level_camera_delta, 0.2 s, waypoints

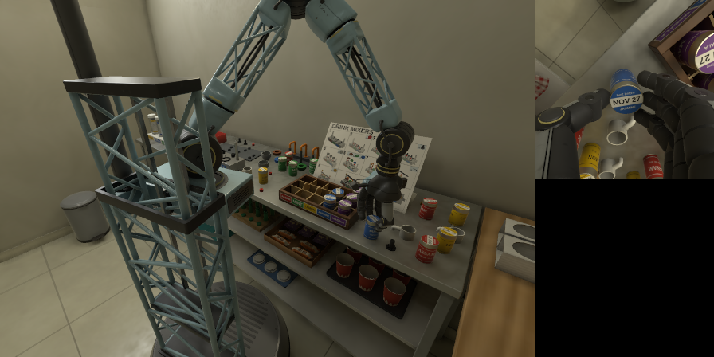R 334 491 639, 0 100 6, -4 -6 100, 41, tips 0 -31 176, 30 25 177, 0 33 178, -30 25 177. Base. Camera 1367, -1 46 89, 100 3 0

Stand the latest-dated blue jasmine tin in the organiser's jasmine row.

R500466501500500500485t500505499i500499500m500492498r500500500 B500500500
